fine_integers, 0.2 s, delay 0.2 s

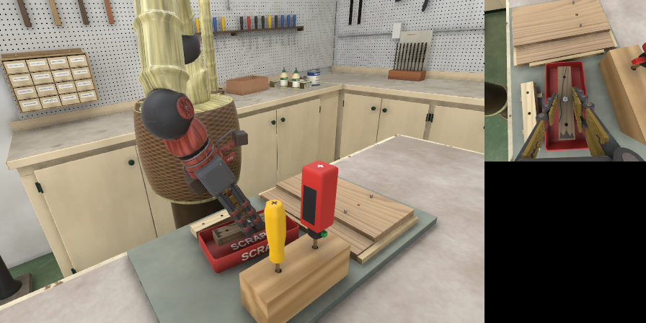R 506 -302 80, 20 40 -90, 89 -45 0, 31. Base. Camera 821 -686 435, -58 71 -41, 79 61 -7
50627,-30206,7992,-24230,-14950,-5714,3116,0,0,0

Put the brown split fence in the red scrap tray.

50722,-30341,5348,-24271,-14952,-5735,0,5,-10,0
